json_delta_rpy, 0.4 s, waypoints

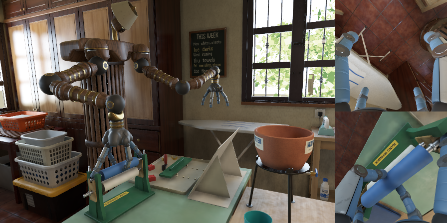R 596 -657 183, 0 -1 -100, 99 -13 0, 36, tips 0 -27 176, 137 0 165, 0 29 177, -136 0 166. L 607 564 299, 0 0 -100, 4 -100 0, 195, tips 0 110 179, 110 0 179, 0 -110 179, -110 0 179. Base. Camera 1314 -1426 596, -50 85 -17, 86 51 -4

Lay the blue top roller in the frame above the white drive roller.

{"right": {"position": {"x": -0.3, "y": 0.7, "z": -6.5}, "rotation": {"roll": 0.0, "pitch": -0.1, "yaw": 0.0}, "grip": 0.11, "thumb": {"thumb_x": 0.0, "thumb_y": 24.0, "thumb_z": -14.0}, "index": {"index_x": -5.8, "index_y": 0.0, "index_z": 3.8}, "middle": {"middle_x": 0.1, "middle_y": -37.0, "middle_z": -25.0}, "ring": {"ring_x": 2.3, "ring_y": 0.0, "ring_z": 2.2}}, "left": {"position": {"x": -0.1, "y": 0.1, "z": 0.0}}, "base": {"forward": -0.2, "left": 0.2, "turn_left": 0.0}}
